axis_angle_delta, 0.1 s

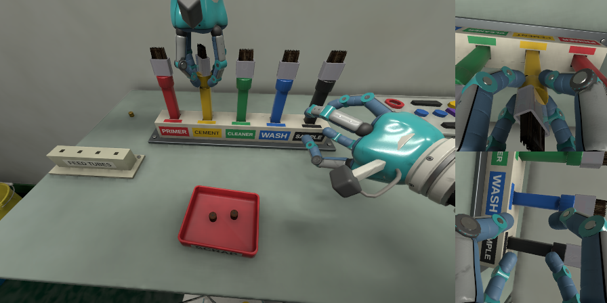R 401 -84 108, 78 56 -27, 56 -45 70, 49, tips 0 -31 123, 31 0 123, 0 31 123, -31 0 123. L 454 127 143, 1 1 -100, -86 51 0, 25, tips 0 19 122, 17 0 123, 0 -19 123, -20 0 123. Base. Head 12 46. Camera 154 17 270, 68 15 -72, 22 -98 0

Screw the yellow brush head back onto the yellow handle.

right position: 0.0 0.0 0.0; gripper: 4.9; thumb: 0.0 0.1 0.0; index: 0.0 0.0 0.0; middle: 0.0 0.1 0.0; ring: 0.0 0.0 0.0
left position: 0.0 0.1 -0.3; rotation: 0.26 0.95 -0.17 0.2; gripper: 2.9; thumb: 0.0 0.3 0.0; index: 0.3 0.0 0.0; middle: 0.0 -0.3 0.0; ring: -0.3 0.0 0.0
base: 0.0 0.0 0.0
